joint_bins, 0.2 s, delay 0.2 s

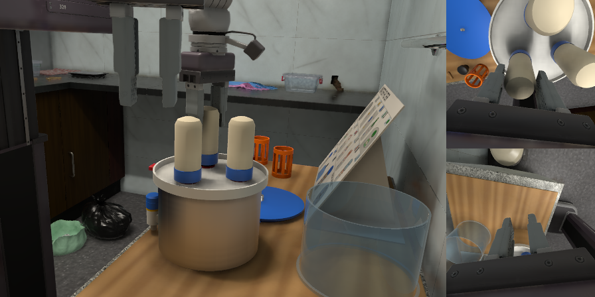R joints 26 37 23 80 0 39 -135, 470 -389 328, 0 0 -100, -94 -33 0, 26. L joints -35 42 35 77 0 26 -167, 407 -50 231, 0 0 -100, -37 -93 0, 51. Torso joints 932. Base. Camera 636 -703 375, -28 92 -27, 95 30 4

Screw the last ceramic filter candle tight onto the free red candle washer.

128 128 128 128 128 128 128 69 128 124 128 131 131 128 155 138 128 128 128 128
